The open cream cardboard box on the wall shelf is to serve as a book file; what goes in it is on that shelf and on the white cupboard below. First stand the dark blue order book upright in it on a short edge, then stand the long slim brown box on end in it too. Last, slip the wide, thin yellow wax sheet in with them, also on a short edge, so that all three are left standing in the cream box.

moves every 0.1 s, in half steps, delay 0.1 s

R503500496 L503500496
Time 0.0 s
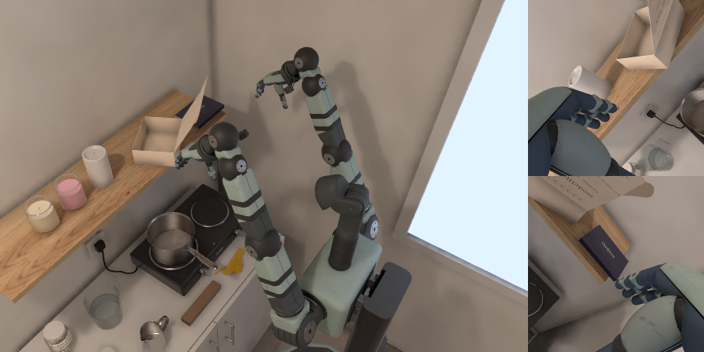C547 R513734545500600500417500555081t513490603i518589604m503590605r489590602e563754510 L463734468500600501584500445081t513510603i518411604m503411605r489410602e507754425

R503494496e498496501 L503494496e498496501
R504482498e498482501 L504482498e498482501
R504464498e495470507 L504464498e497470506
R504450498e494464514 L503450496e495462512
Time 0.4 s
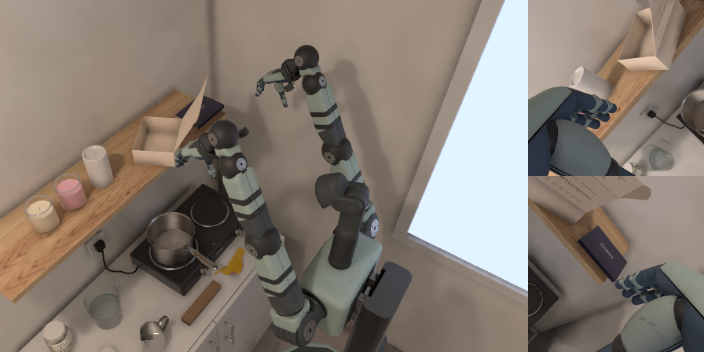C547 R514730545500600500417500555081t513490603i518589604m503590605r489590602e563750510 L463730468500600501584500445081t513510603i518411604m503411605r489410602e507750425

R502444499e498458513 L502444499e498458510
R502446499e501456506 L502446499e502456504
R501454497e497456499 L502454499e498456501
R501466497e500456487 L501466497e499456489
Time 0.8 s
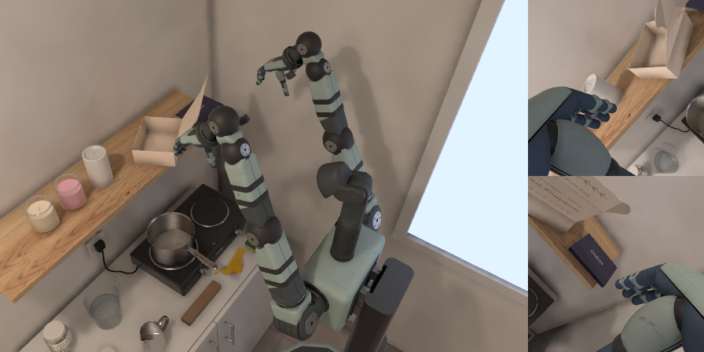C547 R514719545499600500417499555081t513490603i518589604m503590605r489590602e563740512 L463719468500600501584501445081t513510603i518411604m503411605r489410602e507740426

Re500474487 Le499476489
R502496495 L502498495
hold
hold
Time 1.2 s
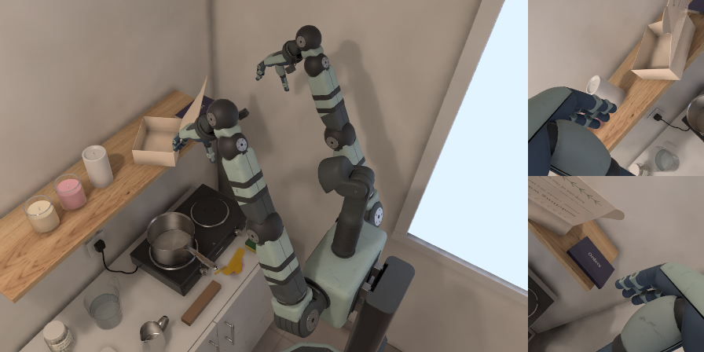C547 R513717545500600500417500555081t513490603i518589604m503590605r489590602e563737510 L463718468500600501584500445081t513510603i518411604m503411605r489410602e508737425

hold
hold
Rr500498500
Ri501500500m501500500r500479500
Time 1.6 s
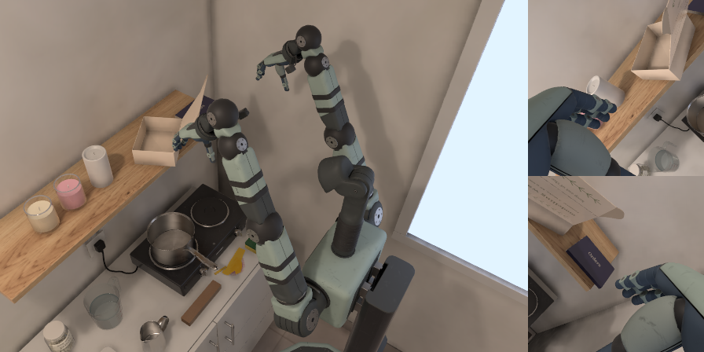C547 R513717545500600499417500555081t513490603i518589604m503590605r489590602e563737510 L463718468500600501584500445081t513510603i518411604m503411605r489410602e508737425

Ri502500500r501453487
Rm502500500r502449465
Rr502466454
Rr501489468
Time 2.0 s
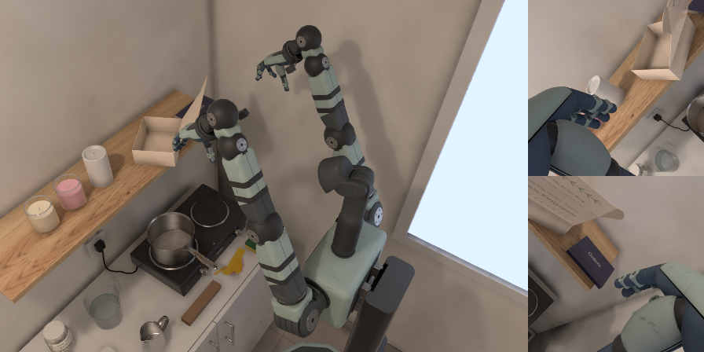C547 R513717545500600500417500555081t513490603i520589604m505590605r491535572e563737510 L463718468500600501584500445081t513510603i518411604m503411605r489410602e508737425

Rr501498485
Rr500500495
hold
Lt500503499i500496498m500498499
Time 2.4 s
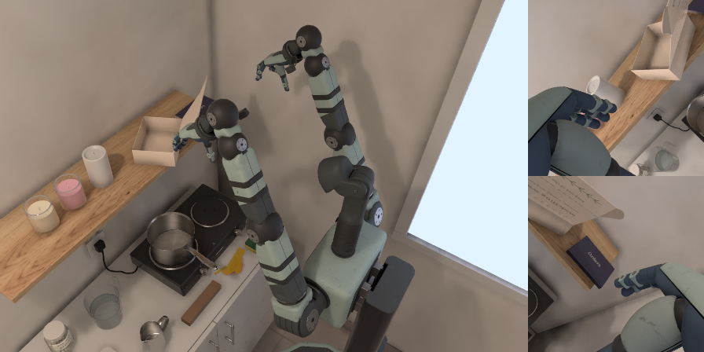C547 R513717545500600500417500555081t513489603i520589604m505590605r492534556e563737510 L463718468500600501584500445081t513510603i518411604m503411605r489410602e508737425

Lt500510495i500489494m500492496r500495498
Lt499516491i500484491m500488493r500490494
Lt499517488i500483489m500482488r500482488
Lt498512490i500486489r500487490
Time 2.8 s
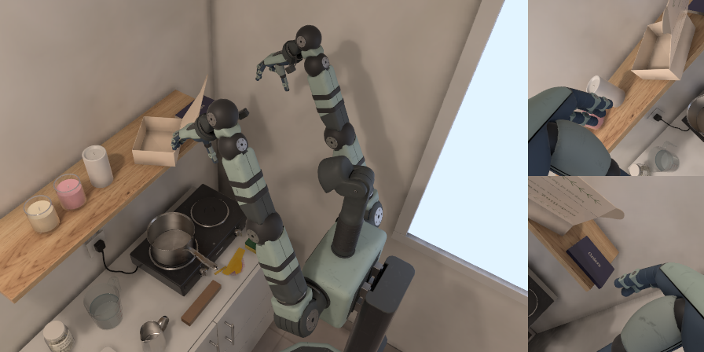C547 R513717545500600500417500555081t513489603i520589604m505590605r491534555e563737510 L463718468500600501584500445081t512524596i518399599m503399599r489401597e508737425

Lm500491493
Li500495494m500496496r500494495
Lt501501499
R498504505501500502500t500502501i500495501m500498500 L502502499504500498500t501499501i500501500m500501501r500499499
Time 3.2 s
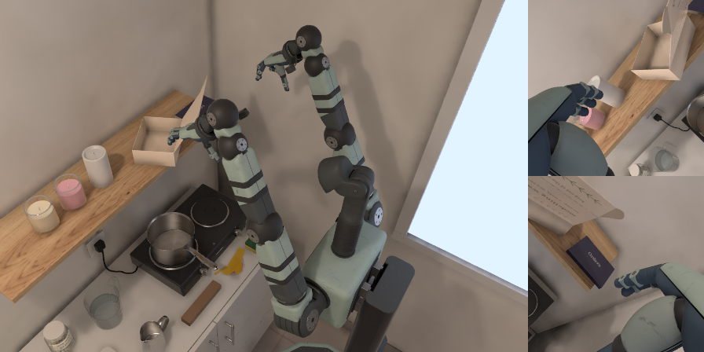C547 R513717545500600500417500555081t513489603i520589604m505590605r491534555e563737510 L463718468500600501584500445081t511531590i518390590m503390591r489390588e508737425

R479520534502496508500t500505501i500492501m500494500 L496508509510500490500t502499501r500501501
R459534560500490513500t500508501i500489501m500491500e517498516 L489514517517500482500
R447540571501482520500t500510501i500489500m500490500e518504534 L482520526521500480500
R442540569503476523500t500511500i500489500m500489500 L479522529522500477500
